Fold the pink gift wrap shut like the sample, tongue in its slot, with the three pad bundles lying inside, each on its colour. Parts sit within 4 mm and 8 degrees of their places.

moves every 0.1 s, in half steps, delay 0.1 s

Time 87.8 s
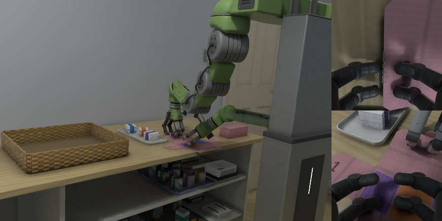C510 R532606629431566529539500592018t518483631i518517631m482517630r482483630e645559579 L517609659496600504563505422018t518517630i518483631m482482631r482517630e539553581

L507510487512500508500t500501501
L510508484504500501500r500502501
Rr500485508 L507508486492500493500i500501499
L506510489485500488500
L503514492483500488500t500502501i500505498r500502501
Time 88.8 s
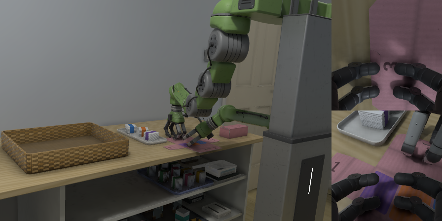C510 R532606629431566529539500592018t518483631i518517631m482517630r482483630e645559579 L519610656500600500563500422018t518517630i518484629m482483630r482517630e538552581

L493498502499500502500t500502501i500502501
Rm500508506 L488494509497500497500i500500501
L483494517492500493500t500500501r500501500
L482496519488500492500t500499500i500498502r500499499
L486500514490500492500i500498502
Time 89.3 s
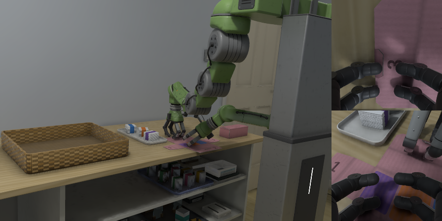C510 R532606629431566529539500592018t518483631i518517631m482517630r482483630e645559579 L517609658502600497563496422017t518519632i518485630m482483631r482519632e536547587

L494506506494500494500t500499499i500498501
Rr500484508 L496510499i500498500
L498510499
L502508494
L507504487
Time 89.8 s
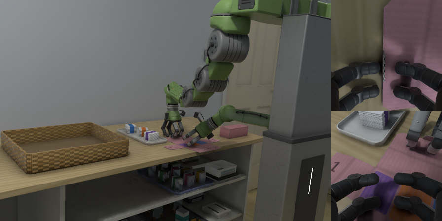C510 R532606629431566529539500592018t518483631i518517631m482517630r482483630e645559579 L517610659506600493563491423018t518517631i518483631m482483631r482517631e534544589

L508504484
L507504486
L506504489i500502499
Lm500504499
L503498492i500506498m500506498
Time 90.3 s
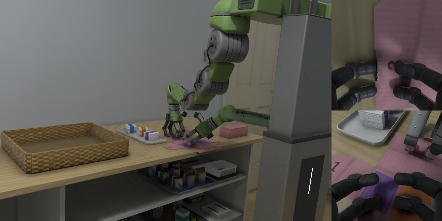C510 R532606629431566529539500592018t518483631i518517631m482517630r482483630e645559579 L518610656505600493563491423023t518517631i518478632m482478632r482517631e536547587

L503490492m500507498
Rm500509506 L505484491i500508497m500508497
L506484489i500509497m500509497
L509480486i500510496m500510496
Rr500484509 L513478481i500510496m500510496e507514486
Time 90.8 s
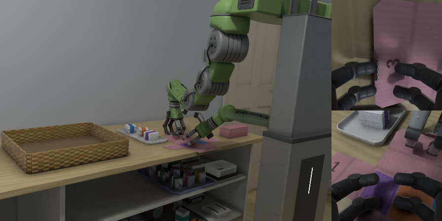C510 R532606629431566529539500592018t518483631i518517631m482517630r482483630e645559579 L519605656505600494563492423022t518517631i518479632m482479632r482517631e536547586

L517482476i500509496m500510497e511518483
L518486474i500508497m500508498e511516481
L519492471i500506499e511516481
L521496471i500503500
Rm500509507r500483509 L521500471i500500502m500501502
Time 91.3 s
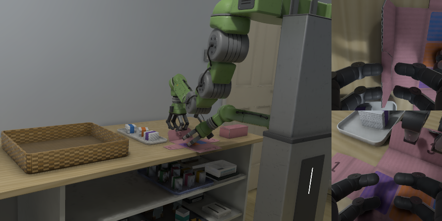C510 R532606629431566529539500592018t518483631i518517631m482517630r482483630e645559579 L523599650505600493563492422013t518517631i518488627m482488627r482517631e539551581

L518498474i500499502m500499502
L511498483i500498502m500498502
L499500496i500497502m500497502
L490496511i500497501m500497501
L482494521i500497501m500497501
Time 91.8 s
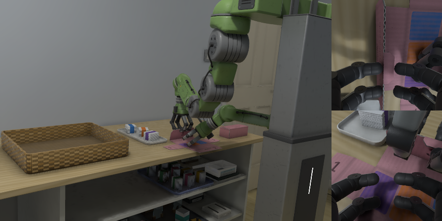C510 R532606629431566529539500592018t518483631i518517631m482517631r482483631e645559579 L526598646506600493563491422016t518517631i518486630m482486631r482517631e540552579

L479500524
L477508524i500498500m500498500
L479514522
L480516520
Rr500482508 L480508520
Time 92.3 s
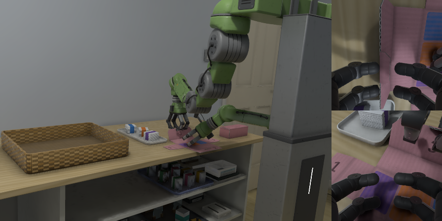C510 R532606629431566529539500592018t518483631i518517631m482517631r482483631e645559579 L522599652506600492563490423019t518517631i518482631m482482631r482517631e537548584

L480494520i500501500m500501500
Rm500510506 L486476516
L490466509
L494476504
L496492501
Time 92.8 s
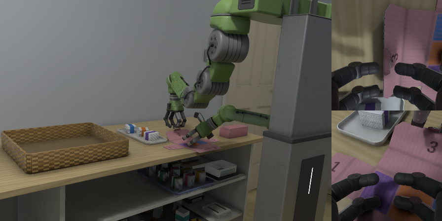C510 R532606629431566529539500592018t518483631i518517631m482517631r482483631e645559579 L518594657506600493563491422018t518517631i518483631m482483631r482517631e535544588

hold
hold
L481502519499484502500
L466502537497464503500
L471502528497436503500
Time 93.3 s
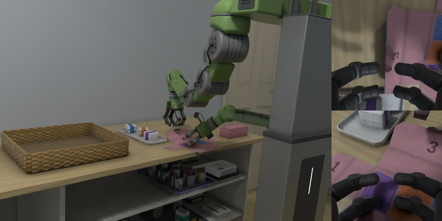C510 R532606629431566529539500592018t518483631i518517631m482517631r482483631e645559579 L516594659505600493569491428018t518517631i518483631m482483631r482517631e533539592

L488502510496412505500
L496502501495400507500e501500496
L498500499495396509500
L498502499495394509500
L497504501495402507500
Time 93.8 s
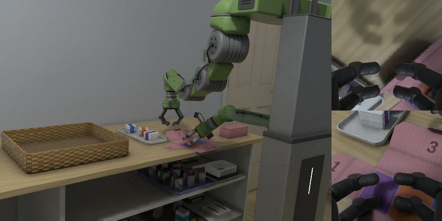C510 R532606629431566529539500592018t518483631i518517631m482517630r482483630e645560579 L514594661506600493600495505018t518517631i518483631m482483631r482517631e532537593

L492520504502430507500
L487534506509458510500
Rm500511506 L485544505511472510500
Rr500482508 L485544507512476508500
L485540505512478508500
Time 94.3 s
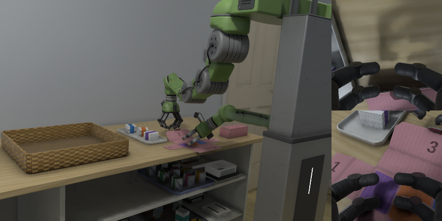C510 R532606629431566529539500592018t518483631i518517631m482517630r482483630e645560579 L512601663500600500584500554018t518517631i518483631m482483631r482517631e534542589

Rr500481508 L488536504510482508500
L496532501505490504500
L501526496
L510516484
Re503504499 L518506473e516538467
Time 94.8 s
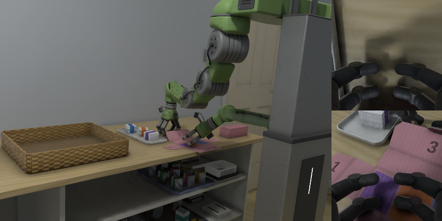C510 R532606629431566529539500592018t518483631i518517631m482517630r482483630e645560579 L511609663496600505578500563018t518517631i518483631m482483631r482517631e535547586

L525502466
Rm500511507 L525502465500500500500
L522502468
L518500473498500499500
Rr500481509 L513492481492500493500
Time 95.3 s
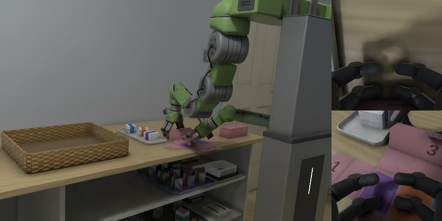C510 R532606629431566529539500592018t518483631i518517631m482517630r482483630e645559579 L517609654496600505578500563018t518517631i518483631m482483631r482518631e539555577

L509484486483500488500
L507478487483500488500
L511478483485500488500
L514480478487500489500m500499499r500499500
L518484474486502491500
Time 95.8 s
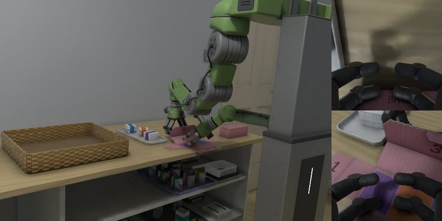C510 R532606629431566529539500592018t518483631i518517631m482517630r482483630e645559579 L521603650505600494578500563018t518517631i518483631m482483631r482517631e538549581

L518492473488502492500
L515498476490500492500
Rr500480509 L509504482m500500501
L501510492m500500502r500501502
L491518507503500503500e502500494
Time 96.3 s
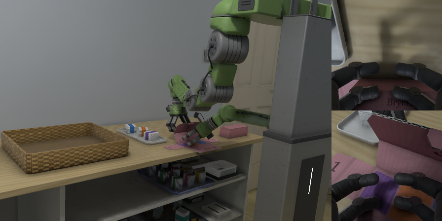C510 R532606629431566529539500592018t518483631i518517631m482517630r482483630e645559579 L524600646511599487578500563018t518517631i518483631m482483629r482516629e538546581

L481526519510500508500e502502494
Rm500512507 L480530520513500511500m500500502e503514492
L480526520513500511500
L479516524515500512500m500500501r500501501
L475504529515500512500
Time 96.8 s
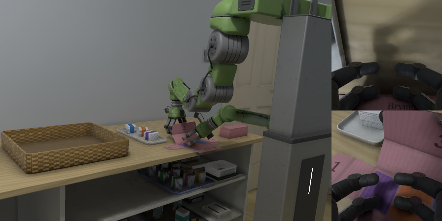C510 R532606629431566529539500592018t518483631i518517631m482517630r482483630e645559579 L520605651504600495578501563018t518517631i518483631m482482631r482517631e538548580

L472484530510500508500m500500499r500500499
L475470527
L483478517
L492494506
hold
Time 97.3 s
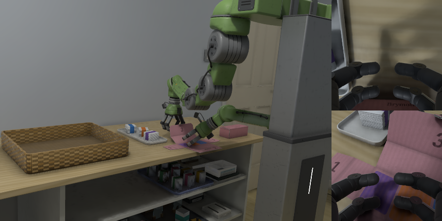C510 R532606629431566529539500592018t518483631i518517631m482517630r482483630e645559579 L515601657499600500578501563018t518517631i518483631m482483630r482517630e536545583

hold
R504526495 L497494501
R504514495 L497486501
R503498497 L497472501
R501484496 L498458499
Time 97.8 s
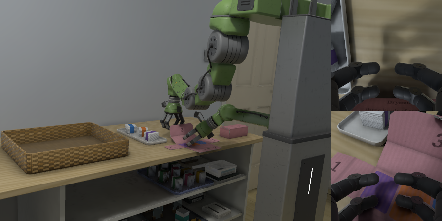C510 R533605629432567529539500592018t518483631i518517631m482524635r482474636e645559578 L515598658499600501578500563018t518517631i518483631m482483630r482517630e536544584

R505474493506492496500m500504501r500490503 L501446498501500498500
R510470491516482491500m500493496r500504498 L505442493
R518478485525470483500m500490494r500515493 L515444488505500493500
R525486479534460476500m500491495r500516493e505498498 L527452484507500486500e499474478
R527492478538454471500m500495497r500511495 L536464477510502478500
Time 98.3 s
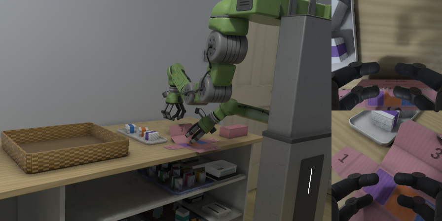C510 R536599626435571527518480596018t518483631i518517631m482520632r482477633e648557578 L518583656504600504578494563018t518517631i518483631m482483630r482517630e536539582

R527496478538454471500 L544474473512502472500
R527500478538454471500 L548484473513500469500
R526498480538454471500r500501499 L548486473513500469500
R526498480538454471500 L549490469514500473500
R527498478538454471500e511502504 L552498468513500475500
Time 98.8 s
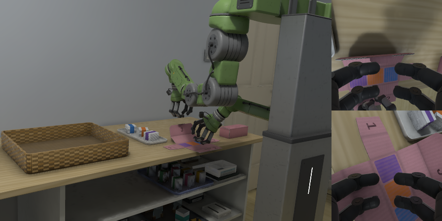C510 R544599621443578527468449580018t518483631i518517631m482518631r482482631e652556577 L531578649529594517573467560018t518517631i518483631m482483630r482517630e538541569

R527498478538454471500e513504505 L550508467514500479500
R527498478538454471500 L548516468512500485500
R527498478538454471500 L548520468510500489500
R525498479538454471500 L546522468512500490500
R527500478537454469500 L546524466512498491500
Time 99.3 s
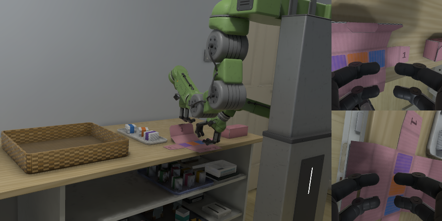C510 R552598615452581533427442535018t518483631i518517631m482518631r482482631e657555579 L544582641541587528567450555018t518517631i518483631m482483630r482517630e543550555

R527500478538454471500e515524516 L546526468510498491500e528472429
R527500478538454471500 L543528469510500491500e524468432
R525498477538454471500 L538530471511500493500
R529502479538456471500 L529536479508498494500
R529500479538456471500e518504526 L520538486506498496500e507510481
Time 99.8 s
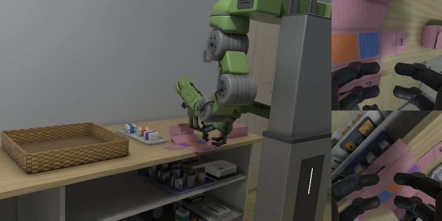C510 R559598610457580543410462480018t518483631i518517631m482518631r482482631e662557584 L555589634546581536563441551018t518517631i518483631m482483630r482517630e549550539

R527504478538454471500e509506516 L512540491e506514483
R525510479538456471500 L506538494
R523530483538460477500 L501536496
R520554486535466485500 L501538498
R508576494525482494500 L500534500
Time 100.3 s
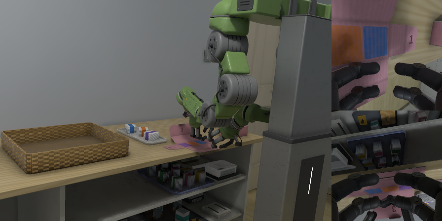C510 R566604605456572554421497439018t518483631i518517631m482518631r482482631e667558594 L557600633547580537562440551018t518517631i518483631m482483630r482517630e550553536

R497584503516494504500 L500528500
R494566506 L499522497
R495540507501500503500 L499514497
R497516503 L501516498
R500504500 L501520498
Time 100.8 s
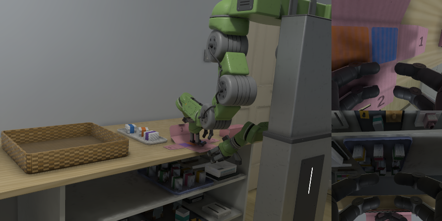C510 R564619607454567558422500437018t518483631i518517631m482518631r482482631e665561594 L556605633547580537562440550017t518517631i518484630m482483630r482517630e550555536

L501526496i500499500
L503530499i500497501m500498502
L504528499i500495502m500496503
Li500493503m500494504
R499502504500500500500 Li500492504m500493505
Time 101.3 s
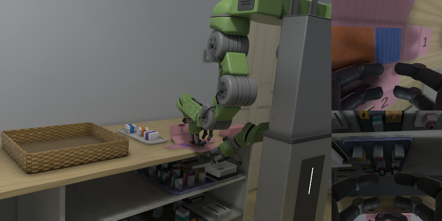C510 R565618607453567558422500437018t518483631i518517631m482518631r482482631e665561594 L556606633545581537563442551013t518517631i518488628m482488627r482517630e550555537

Li500491504m500492506
R497500503 Li500490505m500491506
R489500513 Li500489505m500490506
R483498524500502500500 Li500488505m500489506
R487490519 Li500488505m500489506
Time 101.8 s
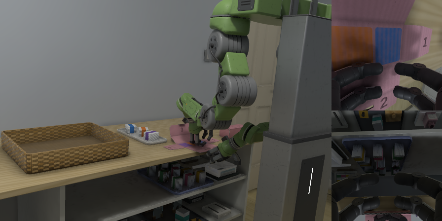C510 R563618609454567558422500438018t518483631i518517631m482518631r482482631e665562592 L556606633545582537563442551015t518517631i518487629m482486629r482517630e550555537

R494482511 Li500487505m500489506
R495478509 Lm500489506
R492474512 Li500487504
R488474515m500499500 Li500487504m500489505
R485476518 Li500487504
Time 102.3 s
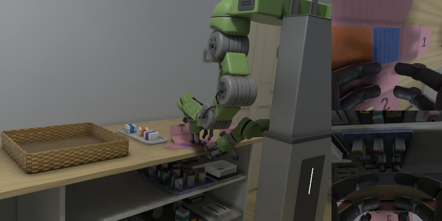C510 R561613611454567558422500438018t518483631i518517631m482518631r482483630e665561590 L556606633545582537564442551017t518517631i518484631m482484631r482517630e550555537

R484478520
R484480520 Li500487504
R484486520r500500501
R482488519
R486492514
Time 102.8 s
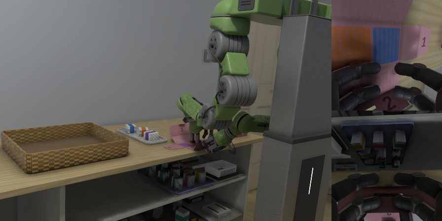C510 R558608615454567558422500438018t518483631i518517631m482517631r482482631e663561587 L556606633545582537564442551017t518517631i518484631m482484631r482517630e550555537

R493498508m500499500
R501506496r500500499 Li500487504m500490505
R508510488
R512518485
R510520489 L501528496
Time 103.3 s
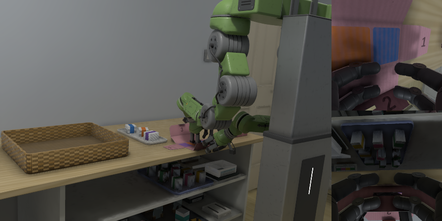C510 R559609613454566559422500438018t518483631i518517631m482516630r482483630e664561589 L556606633545582537564442551018t518517631i518484631m482483631r482517630e550555537

R506516494496500499500m500501500r500500501 L503518497
R501506498493500495500 L506508496502502494500m500490504
R499500497488500492500 L504496495
R501500496485500488500 L499486497i500491502
R505500493480500484500 L484482515i500495500m500497500
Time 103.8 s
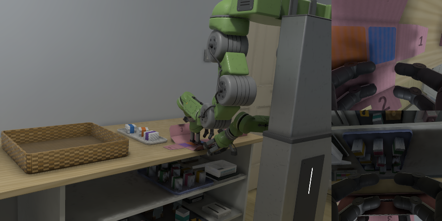C510 R561612612458573553422499438018t518483631i518517631m482517630r482483631e664561588 L557604633546581536563442551028t518517631i518474634m482475635r482517630e550554537

R505500491477500481500 L470482536i500503498m500504497
R505500493475500480500 L466492543i500509497m500507496
R504500495475500480500 L466504541i500509497m500507497
R504500495479500482500 L480516527i500507498
R502500494482498485500 L492524510
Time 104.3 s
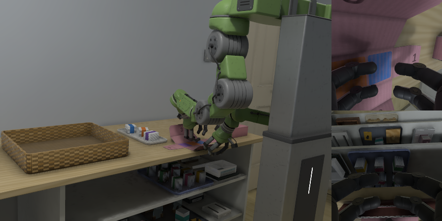C510 R562612610472589536422500438018t518483631i518517631m482517630r482483631e657560582 L549603643547580536562440550020t518517631i518481631m482482631r482517630e545553548

R502500494486500491500 L498530499
R501500496492500493500 L501528498
R495498507494500494500 L503528497
R487496519493500495500 Li500496502
R482496527 Li500495503m500495503
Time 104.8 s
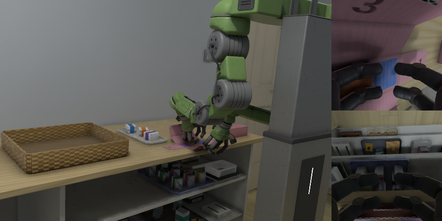C510 R562611610478594527422500438018t518483631i518517631m482517630r482483631e651561581 L548606643546581537563441550014t518517631i518487628m482487628r482517630e545553548

R480496527 Li500494504m500494504
R484490522502500501500 Li500493504m500493504
R488482517504500501500 Li500492504m500492504
R488476517505500504500r500500499 Li500491504m500491504
R484474520 L505524498i500491505m500491505
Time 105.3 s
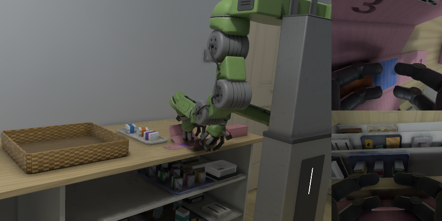C510 R558608615477593529422500437018t518483631i518517631m482517630r482483630e647561581 L548606643545581537564442551015t518517631i518486629m482486629r482517630e545553548

R480476525503502503500m500500501 Li500491505m500490505
R479480529503502503500 Li500491504
R479488529504500501500m500501502r500499502 Li500491504m500490505
R482494526
R488502517m500502503 Li500490503
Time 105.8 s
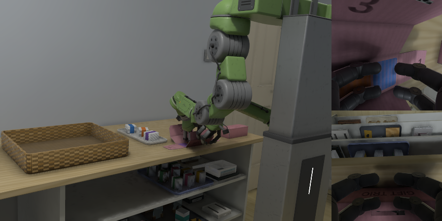C510 R554602620474591532422500438018t518483631i518517631m482516629r482483629e642561582 L549606644545581537564442550017t518517631i518485631m482485630r482517630e545553548

R495508507 Li500490503m500490504
R506516494r500499503
R517524483495500496500m500503503 Lm500490504
R518530479493500495500 Li500490503m500490504
R515528482495500496500 Lm500489504
